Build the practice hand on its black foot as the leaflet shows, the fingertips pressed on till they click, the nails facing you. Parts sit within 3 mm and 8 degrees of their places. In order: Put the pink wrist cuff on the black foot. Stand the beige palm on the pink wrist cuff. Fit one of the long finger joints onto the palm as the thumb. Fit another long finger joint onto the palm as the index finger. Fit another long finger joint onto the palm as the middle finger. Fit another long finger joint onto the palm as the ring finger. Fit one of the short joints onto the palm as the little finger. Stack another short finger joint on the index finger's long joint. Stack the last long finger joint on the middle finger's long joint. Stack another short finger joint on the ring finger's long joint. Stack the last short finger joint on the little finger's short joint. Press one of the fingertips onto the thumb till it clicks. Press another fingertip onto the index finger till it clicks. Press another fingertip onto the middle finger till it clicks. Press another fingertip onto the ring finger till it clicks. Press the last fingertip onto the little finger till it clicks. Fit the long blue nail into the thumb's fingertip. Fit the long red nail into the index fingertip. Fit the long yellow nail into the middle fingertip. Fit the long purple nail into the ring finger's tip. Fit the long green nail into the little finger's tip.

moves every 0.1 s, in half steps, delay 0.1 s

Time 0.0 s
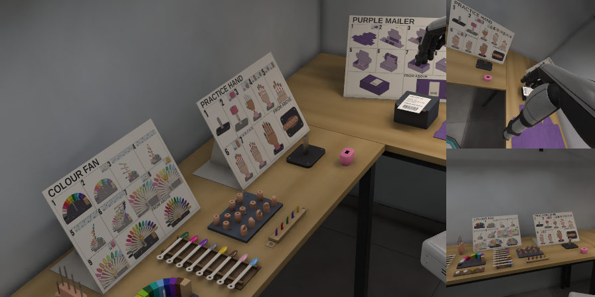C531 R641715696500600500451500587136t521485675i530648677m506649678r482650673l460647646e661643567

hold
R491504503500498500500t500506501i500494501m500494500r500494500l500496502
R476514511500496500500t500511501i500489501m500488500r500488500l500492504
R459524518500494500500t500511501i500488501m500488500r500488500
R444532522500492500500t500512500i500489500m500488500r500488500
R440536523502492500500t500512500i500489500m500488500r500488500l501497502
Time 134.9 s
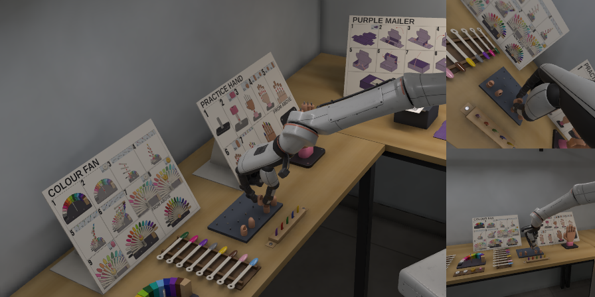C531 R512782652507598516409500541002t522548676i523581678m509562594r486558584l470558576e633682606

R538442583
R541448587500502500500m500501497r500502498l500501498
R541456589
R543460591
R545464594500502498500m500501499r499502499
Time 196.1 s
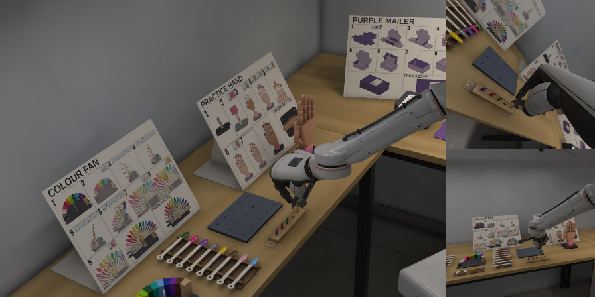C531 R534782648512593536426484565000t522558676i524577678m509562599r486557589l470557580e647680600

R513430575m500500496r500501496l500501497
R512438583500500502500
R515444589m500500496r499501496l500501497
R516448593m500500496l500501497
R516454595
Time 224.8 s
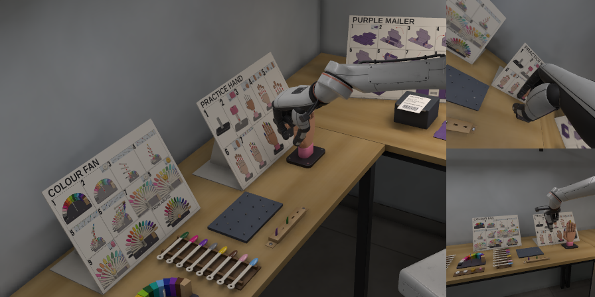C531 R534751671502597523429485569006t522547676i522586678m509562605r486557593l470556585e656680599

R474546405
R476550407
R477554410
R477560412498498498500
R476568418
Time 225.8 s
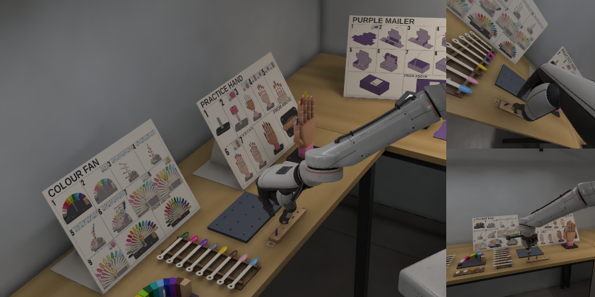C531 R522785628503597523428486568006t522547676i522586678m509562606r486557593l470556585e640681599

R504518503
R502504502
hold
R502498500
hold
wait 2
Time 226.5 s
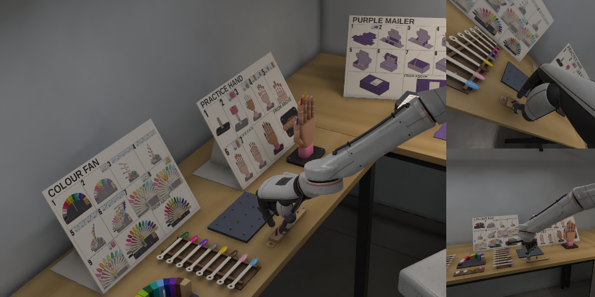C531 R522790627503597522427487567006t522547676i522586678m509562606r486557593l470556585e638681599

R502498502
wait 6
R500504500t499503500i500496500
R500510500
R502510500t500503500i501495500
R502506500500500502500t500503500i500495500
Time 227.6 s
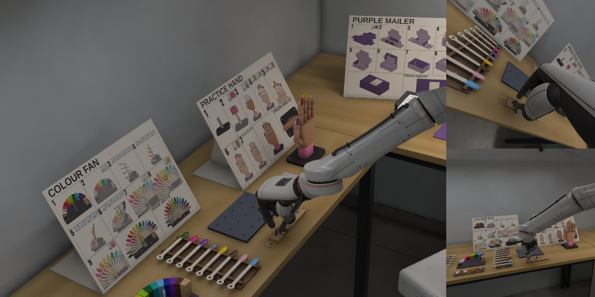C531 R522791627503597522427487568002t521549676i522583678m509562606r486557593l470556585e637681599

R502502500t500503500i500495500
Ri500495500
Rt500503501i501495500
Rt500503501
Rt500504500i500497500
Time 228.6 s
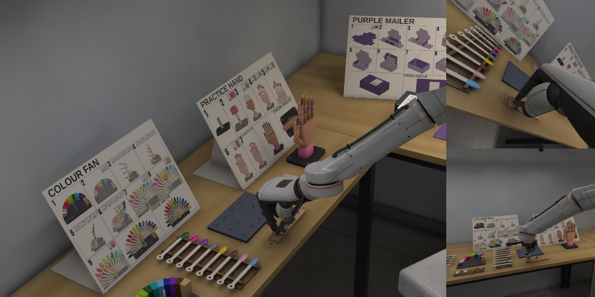C531 R522790627502598522428486567000t521554677i524574678m509562602r486557591l470556582e639681599

R509424524m500500495r500500496l501501496
R514414541r500501496
R520416556500502500500m500500496r500501496l500501497
R522418566m500500496r500501496l500501497
R523424572500502500500
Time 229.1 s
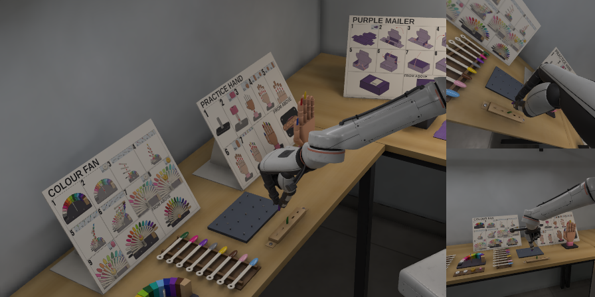C531 R524772636502598521428487569000t521555677i524574679m509561596r486558585l470557577e648680600

R527430579m500500496r500501496l500501497
R526434581500502500500
R528436585502502502500m500501497r499502498l500501498
R530438585502502502500
R531442588502504500500m500502498r499502499l500501499
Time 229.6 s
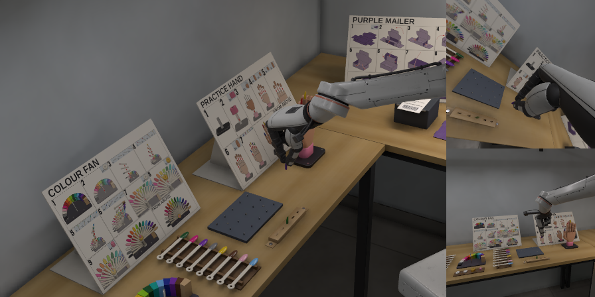C531 R531753657502598520429487569000t521555677i524574679m509562591r486559581l469559573e656680599

R531448590502504500500
R531452590
R531452592502502500500
R530454594
R532458596502504502500
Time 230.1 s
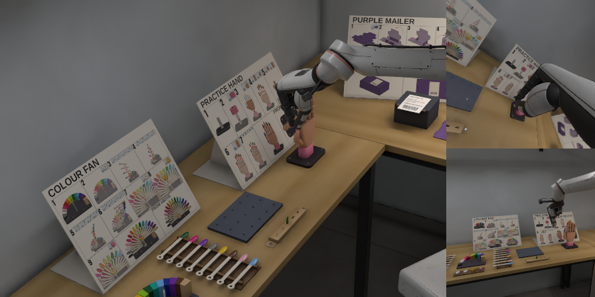C531 R539739681502598520431487571000t521555677i524574679m509564589r486560580l469560572e655680599

R534462598
R534466598
R533472600502502500500
R534482598
R534494598502504502500
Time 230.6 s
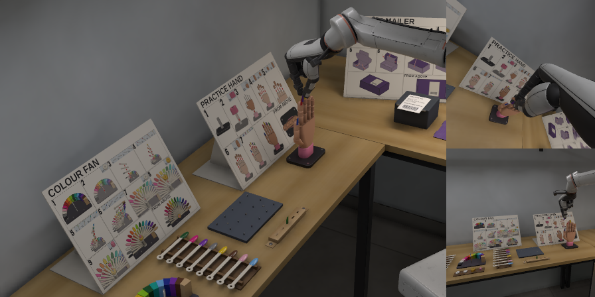C531 R547729708501598519432487572000t521555677i524574679m509564589r486560580l469560572e648680605

R532508596
R527532577
R519550551
R510548526t502511496r500501499
R505538507502502500500
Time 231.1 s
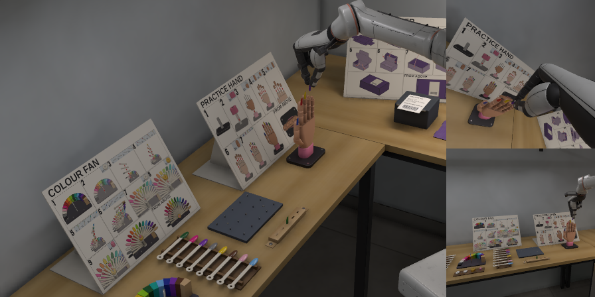C531 R554735731501598519433487573000t521555677i524574679m509564589r486560580l469560572e642682615

R500520498
hold
hold
hold
hold
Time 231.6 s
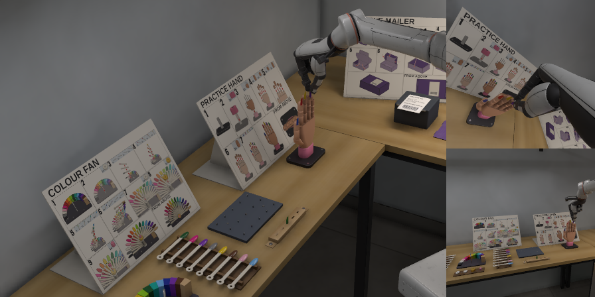C531 R555740732501598520434486574000t521555676i524574679m509564589r486561579l469560572e642682616

R503498496
hold
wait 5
R500500500
R495502503502498500500
R495502505502496498500t503510497
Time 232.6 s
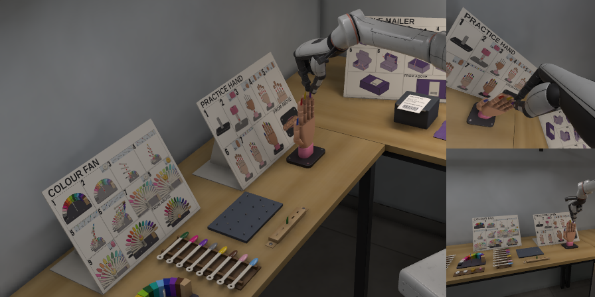C531 R554740732501598520434486574000t521555676i524574679m509564589r486561579l469560572e642682615

R498504502
R500504500
R502504498
R502506498
R502506498
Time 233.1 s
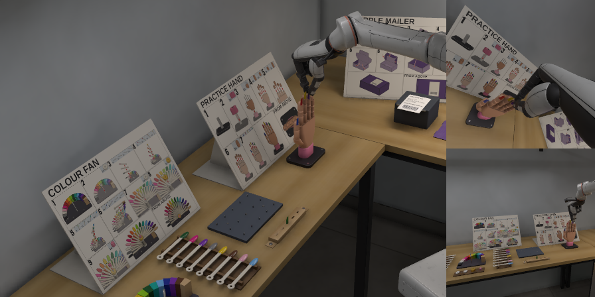C531 R554742732502598521432486572000t522555676i524574679m509564589r486561579l469560572e641682616

R502498498
hold
hold
hold
hold
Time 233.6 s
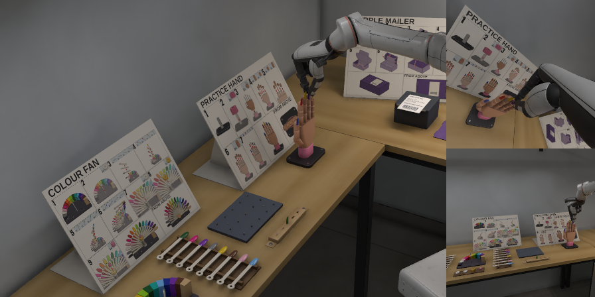C531 R554742732501598521432486572000t522555676i524574679m509564589r486561579l469560572e641682616

hold
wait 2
R502494500
R504492501500498502500
hold
hold
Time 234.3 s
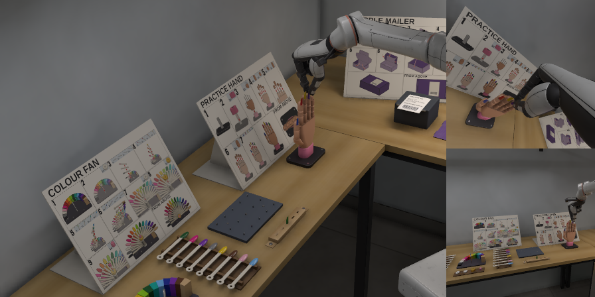C531 R554741733501598521432485572000t522555676i524574679m509564589r486561579l469560572e641682616

R500500498
R500504498
R500506498
R502506498
R502504498
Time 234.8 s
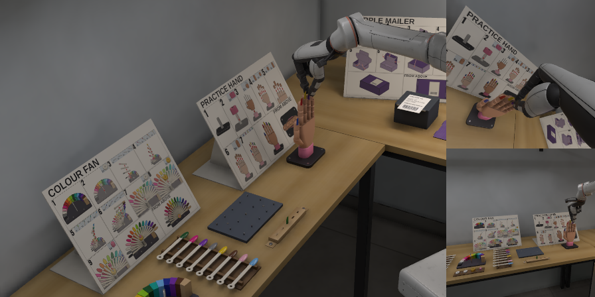C531 R554743732501598520432485572000t522555676i524574679m509564589r486561579l469560572e641682616

R502504500
R502502498
R502502498
hold
hold
Rt501506498i500494498
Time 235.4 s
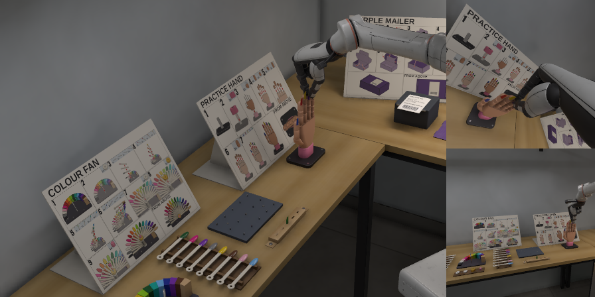C531 R554744732501598520432485572000t522555676i524574679m509564589r486561579l469560572e641682616

R502496498t500501500i500499500
Rt500499500i500501500
Rt500499500i500502500
Rt501499499i500503500
R502494498t501499500i500505501
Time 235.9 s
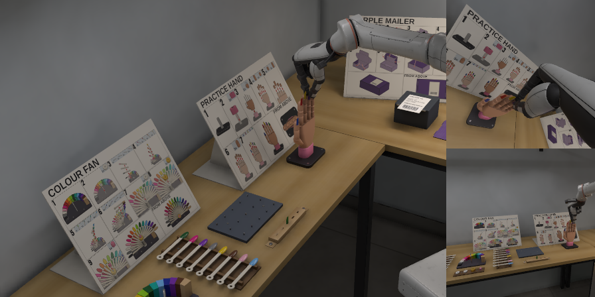C531 R554744732501598520432485572000t521551677i524573678m509564589r486561579l469560572e641682616

R501480494t500493499i499508498m500499505r500499502l500499502
R499464482t500491499i497519500m500498510r500497509l501497507
R491462452t499493500i497517499m500497511r500499507l501498505
R483474423500500498500t500499501i499509501m500500506r500499504l501498507
R476488403500498498500t500503501i500500501m500502505r500497505l500500504
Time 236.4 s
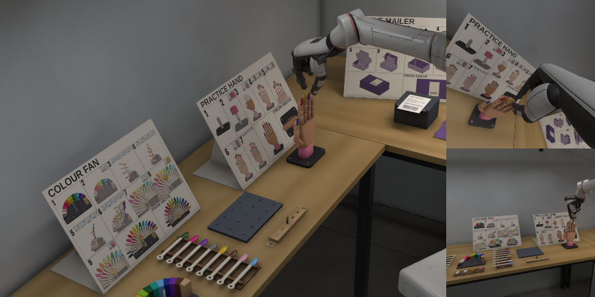C531 R553738728500598520432485572010t521543676i522587678m509562598r486558586l469557578e643681613

R475502395t500504500i500497500m500500503r500497505l500500502
R477512397m500500503l500500502
R477520399498498498500m500500503r500500503
R475526397t500501500m500500503r500501502
R475530397r500501502l501499501
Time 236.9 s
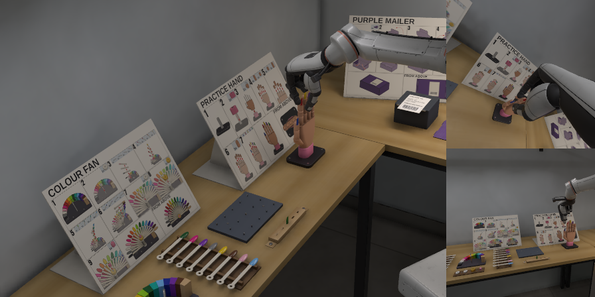C531 R546739701501598522431485571007t521546677i522586678m509562603r486556592l469557582e652680602

R476534401498498500500l501499501
R476538403l501499501
R476542403498496498500l501499501
R478546406
R479552410
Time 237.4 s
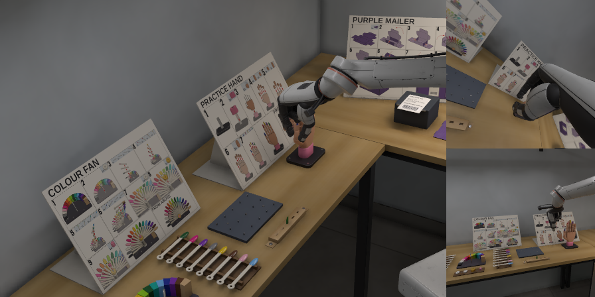C531 R538749673502597523430485570006t521547677i522586678m509562606r486557594l470556584e658680598

R479558412
R478566416496498499500
R481570422
R484580431498498498500
R487584441
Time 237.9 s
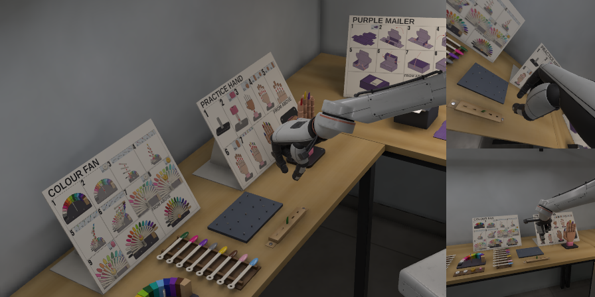C531 R532768648502597522429486569006t521547677i522586678m509562606r486557594l470555584e654680600

R490584458498498500500
R496580475
R500562490
R500540498
R502516502
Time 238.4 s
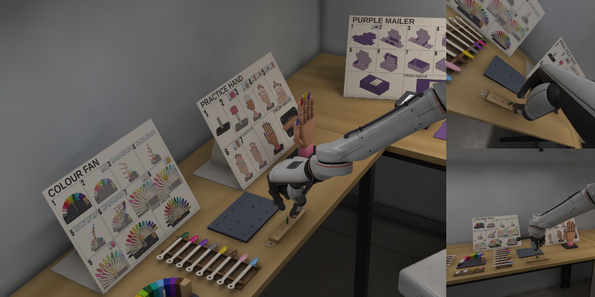C531 R530787639503597522428487568006t521547677i522586678m509562606r486557594l470555584e646680600

R502504502
R502498500
hold
hold
R502498500500498500500
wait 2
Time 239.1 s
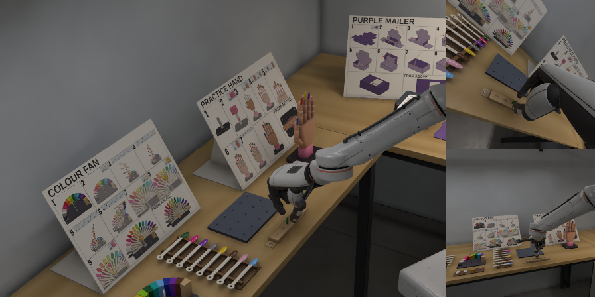C531 R530790639502598522428487568006t521547677i522586678m509562606r486557594l470555584e646680600

hold
hold
R502500502
hold
R502498502
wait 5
R500506498t500505500i500496500
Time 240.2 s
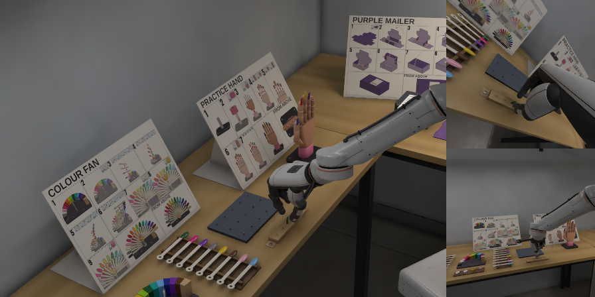C531 R530790640502598522428487568006t521547677i522586678m509562606r486557594l470555584e646680600

R502512498
R502510498t500505500i501496500
R502506500t500505500i501496500
Rt500505500i501496500
Rt500505500i500496500
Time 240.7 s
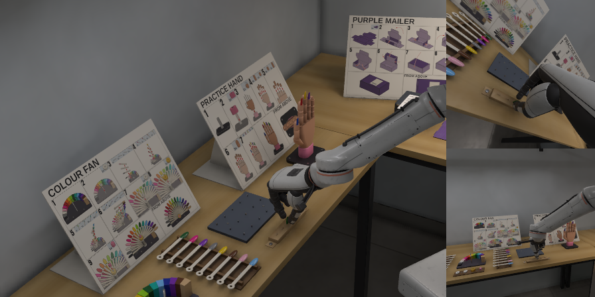C531 R530792639503598522427487568000t522553677i523581678m509562606r486557594l470555584e644680600

Rt500505500i500496500
Ri500496500
Rt500502499i500498499
Rt500505498i501495498m500500497r500501498l500501498
R502496500t501509496i502491496m500499495r500500496l501500496
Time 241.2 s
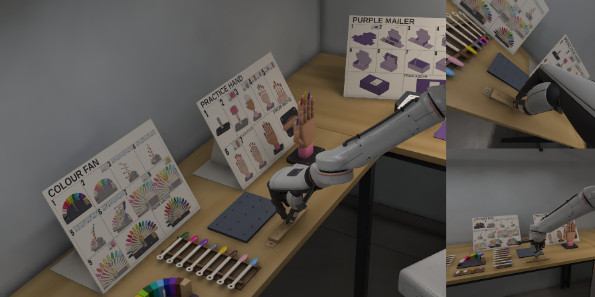C531 R530792639502598522428487568000t521557677i523578678m509562606r486557594l470555584e644680600

R502484500t501510497r500500496l501501496
R502466502m500500495r500500496l501501496
R504444513m500500495r500500496l501501496
R509426524r500500496
R514414541i501491497m500500496r500501496l500501497
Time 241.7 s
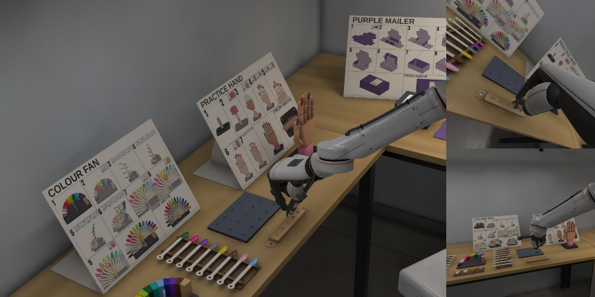C531 R531781642502598522428486568000t522558677i524577678m509561597r486557587l471557577e651680600

R520412558m500500496r500501496l500501497
R522416570500502500500
R523422576t501509497m500500496r499501496l500501497
R524428581500500502500
R526432583m500501497r499502498
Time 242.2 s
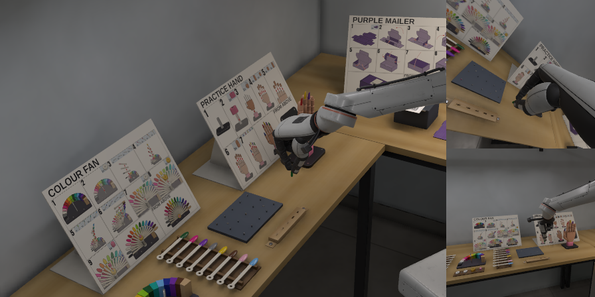C531 R535761658502598521428487568000t522558676i523577678m509562592r486558582l470558574e658680599

R527436587
R529440589m500502498r500502499l500501499
R529446589
R529448591r500502499
R528450593
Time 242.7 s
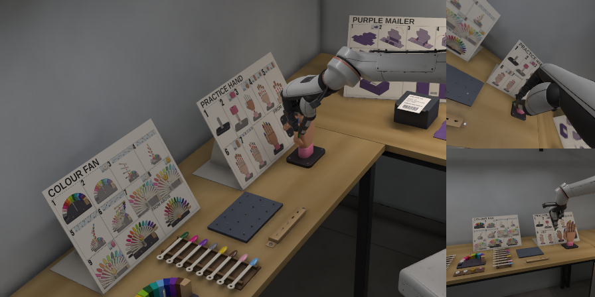C531 R542745682501598520428487568000t522558676i523577678m509564589r486560580l469560572e658680597

R530452596502502502500
R532460598
R532464598
R531468600
R531476602
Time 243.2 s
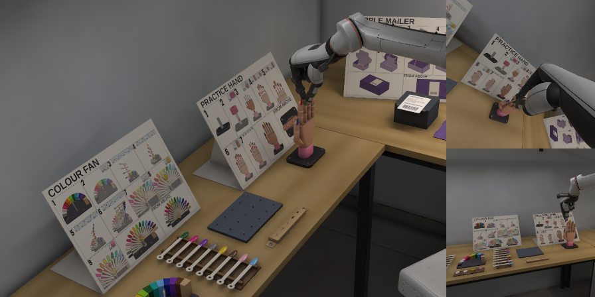C531 R550733709501598520428487568000t522558676i523577678m509564589r486561580l469560572e651680603

R531492602502500502500
R532506598
R526532581
R518552553
R508552526
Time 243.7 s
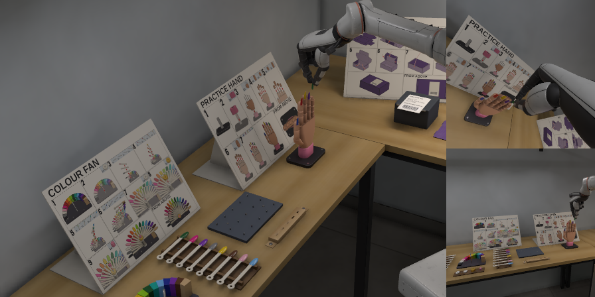C531 R557736734500598519428487568000t522558676i523577678m509564589r486561580l469560572e643682616

R505536507
R501518496
hold
hold
hold
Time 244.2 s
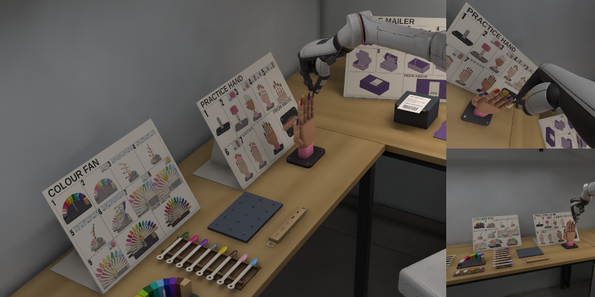C531 R558743736500598520428486568000t522558676i523577678m509564589r486561580l469560572e642682618

hold
hold
R503498496
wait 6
R500500498500500498500
R496502497501498494500
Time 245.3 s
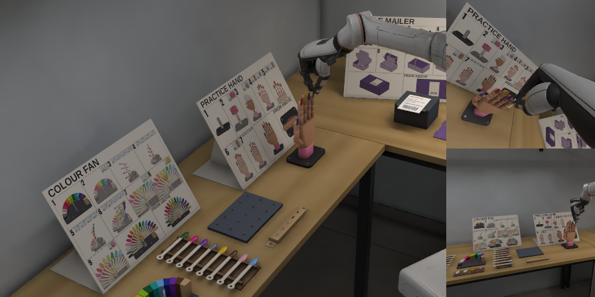C531 R558743736500598521428486568000t522558676i523577678m509564589r486561580l469560572e642682617

R496504497
R498504500
R500506500
R502506498
R502506498
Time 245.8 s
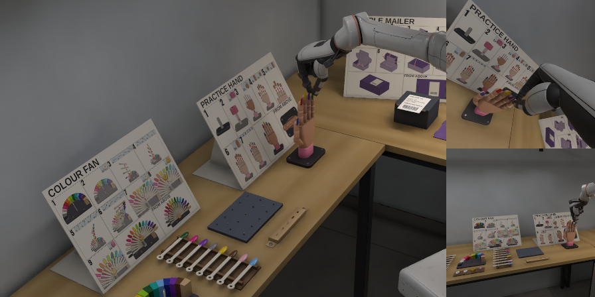C531 R557745736502598521427487568000t522558676i523577678m509564589r486561580l469560572e641682618

R502506498500500500500
R502506498
R502506498
R502504498
R502502498
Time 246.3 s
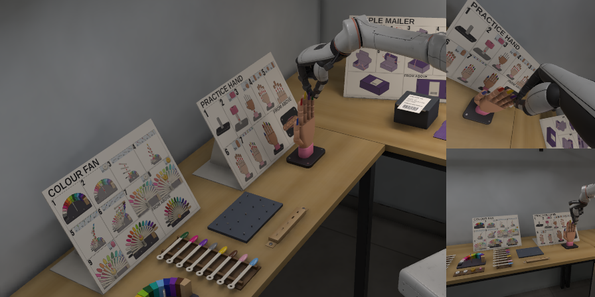C531 R557747736502598521427488568000t522558676i523577678m509564589r486561580l469560572e641682618

hold
hold
Rt501505499i501496499
Rt499500500i500499500
R502496498t500499500i500501500
Rt500498500i500501500
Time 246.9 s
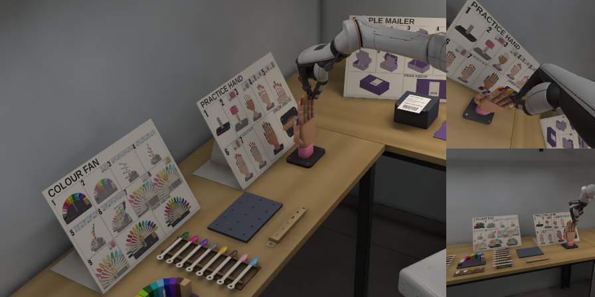C531 R557747736502598521427487568000t521557677i523578678m509564589r486561580l469560572e641682618

Rt501498500i500502500
R502500500t500497500i499503500
R501504504494496499500t500490500i498509500m500497504r500497504l501498504
R499510506488490500500t500485500i498514500m500497506r500496505l500498504
R497512508486488500500t500483500i499517500m499499511r500497509l501497508
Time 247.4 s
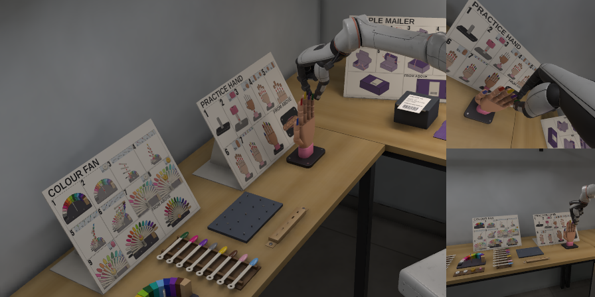C531 R557748736502599516425491565006t521547677i522587678m510561593r486558583l469558575e640683621

R497512508486490500500i500510500m499500509r500499506l500499505
R497512508486490502500i500504500m500499506l500500505
R497514508486490502500m500499504r500500503l500500502
R497514508488490502500m500500503r500500503l501500502
R497512508488490502500r500500503l501500502
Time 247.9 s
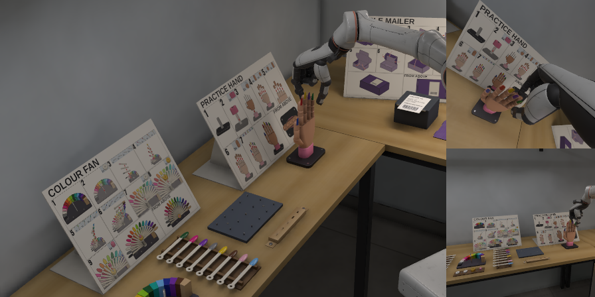C531 R556752738501600504419498559022t521536677i522597678m509560603r486557590l469557581e637686629

R495506505492494501500m500501502r500500503l501500502
R493500505m500501502l500499502
R493498505
R493496505l500499501
R495498503
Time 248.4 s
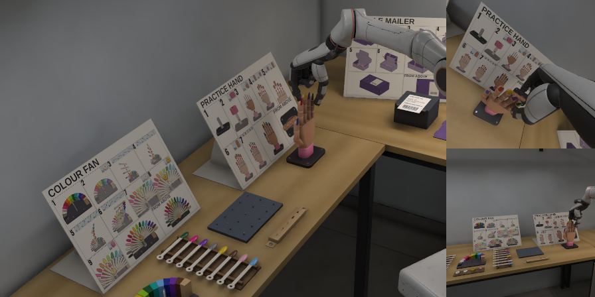C531 R554753739501600500417501556023t521536677i522597678m509561605r486557594l469556584e634689635

R496498501
hold
hold
R505498497
R509498495
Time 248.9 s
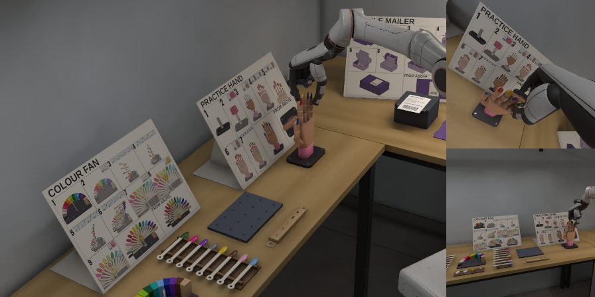C531 R553753740501600500417501556023t521535677i522597678m509562605r486557594l469555584e633690636

R511498494
R511498492
hold
R504498499
hold
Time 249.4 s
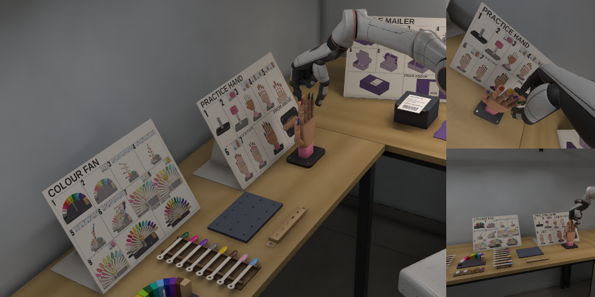C531 R555753739500600500417500556023t521535677i522597678m509562605r486557594l469555584e635689634

hold
R502478498
R502454498
R505430497
R509422495
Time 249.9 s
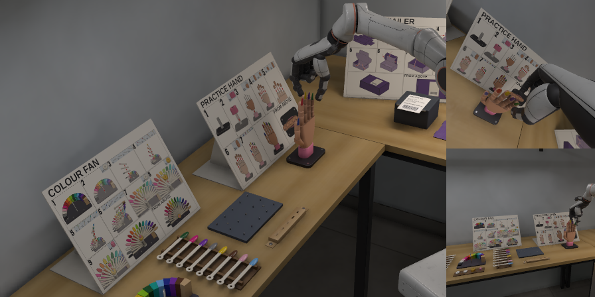C531 R555747739500600500417500556023t521535677i522597678m509562605r486557594l469555584e635689634

R530426486
R554440476
R570456468
R576470465
R580482464
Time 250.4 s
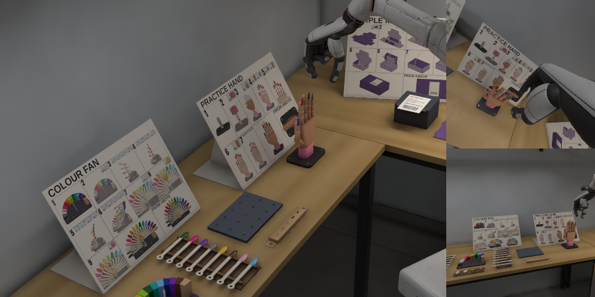C531 R567731733500600501417500556023t521536677i522597678m509562605r486557594l469555584e640685628

R582488464
R578494463
R574498465
R559500472
R541500482
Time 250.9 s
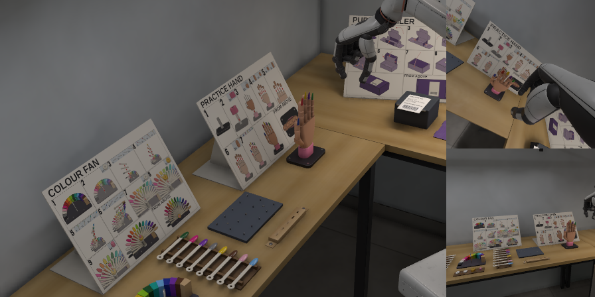C531 R587729724499600501417499556023t521536677i522597678m509562605r486557594l469555584e649681613

R520500491
hold
hold
hold
hold
